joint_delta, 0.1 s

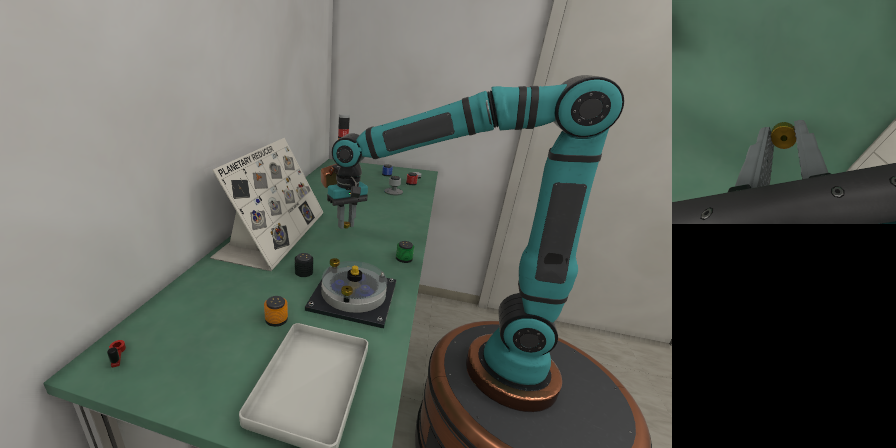R joints -2 -2 114 0 68 45, 613 21 71, 0 -1 -100, 68 74 0, 24. Camera 281 969 537, 32 -85 -42, -93 -37 4

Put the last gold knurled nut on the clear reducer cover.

R445464528503508374476
